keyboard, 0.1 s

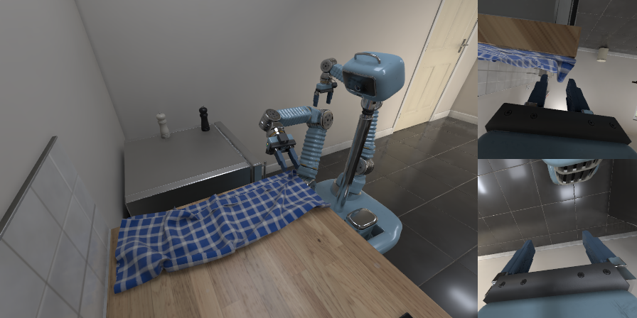R 505 474 1328, 0 100 0, -91 0 -41, 94. L 165 446 623, 24 39 -89, 97 0 26, 38. Camera 1405, -2 55 83, 100 4 0

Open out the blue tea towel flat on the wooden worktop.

L> d3 r8 s3 i3 j1
